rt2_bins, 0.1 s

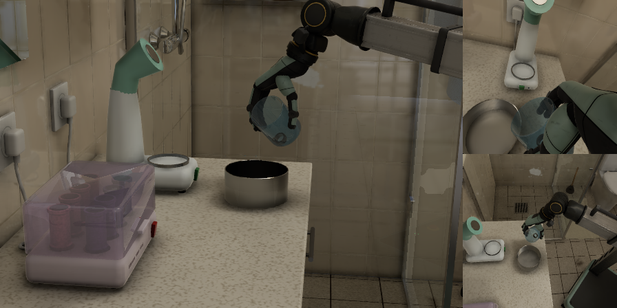R 290 -632 134, 14 24 -96, 35 -92 -18, 62, tips 15 7 124, 21 82 125, 4 84 125, -13 86 122. Camera 1285 500 505, -59 -76 -28, -79 61 1

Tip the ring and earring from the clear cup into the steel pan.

0 128 132 126 127 136 129 130 128 128 128 128 128 128 128 128 128 128 128 128
